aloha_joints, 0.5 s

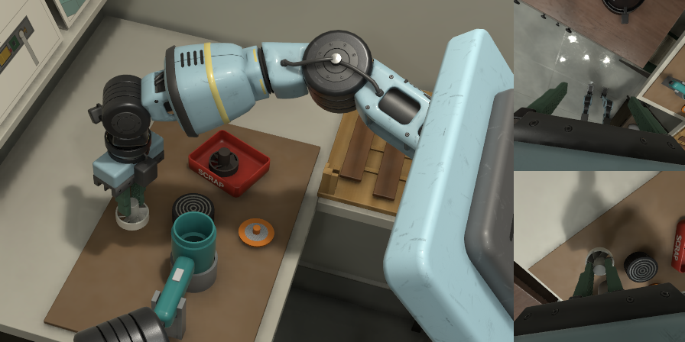R joints -47 139 49 58 118 -72 -138, 627 -433 95, 1 1 -100, -56 -83 -2, 21. L joints 140 20 -94 79 110 -98 60, 540 92 297, 0 0 -100, 0 -100 0, 110. Torso joints 398. Base. Camera 454 472 1151, -2 -69 -73, -100 -4 7
[2.449, 0.355, -1.639, 1.386, 1.927, -1.707, 1.044, 1.00, -0.812, 2.433, 0.855, 1.006, 2.066, -1.249, -2.404, 0.19, 0.398, 0.000, 0.000, 0.000]

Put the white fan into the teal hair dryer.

[2.449, 0.355, -1.640, 1.387, 1.926, -1.707, 1.044, 1.00, -0.527, 2.324, 0.835, 1.340, 2.023, -1.371, -2.214, 0.07, 0.398, 0.000, 0.000, 0.000]
